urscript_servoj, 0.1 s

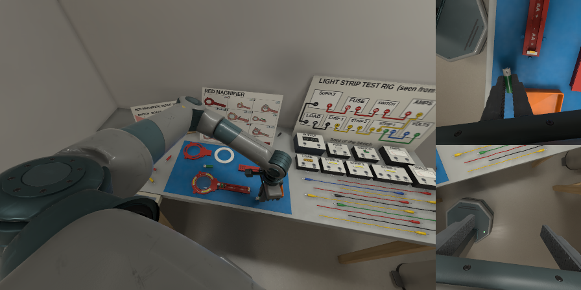R joints -15 124 15 121 -62 72 -145, 449 -428 430, 0 0 -100, 0 -100 0, 128. L joints 66 23 -100 108 -117 79 37, 474 44 43, 0 0 -100, 80 61 0, 13. Torso joints 898. Base. Head 33 50. Camera 120 40 756, 54 35 -77, 55 -84 0
servoj([-0.2565, 2.1619, 0.2645, 2.1094, -1.0840, 1.2574, -2.5250]) # right
rq_move(0) # right
servoj([1.1572, 0.3948, -1.7500, 1.8831, -2.0475, 1.3802, 0.6498]) # left
rq_move(229) # left
set_torso([0.898])
set_base([0.000, 0.000, 0.0000])
set_head([0.5802, 0.8717])

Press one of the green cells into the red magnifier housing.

servoj([1.0992, 0.4579, -1.6594, 1.9342, -2.0787, 1.4552, 1.1196]) # left
rq_move(238) # left
set_base([0.000, 0.000, -0.0001])
set_head([0.5778, 0.8715])
